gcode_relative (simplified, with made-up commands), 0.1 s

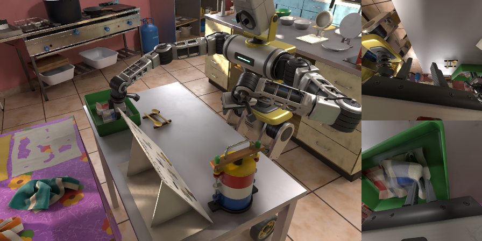R 613 -312 49, 7 -30 -95, 15 94 -29, 18. L 304 157 210, -25 -53 -81, 90 -43 0, 48. Base. Camera 920 800 757, -43 -71 -56, -84 53 -4

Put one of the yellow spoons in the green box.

T1 G91 G1 X0.4 Y2.4 Z2.1 A3.0 B-0.6 C-0.2 S17.9
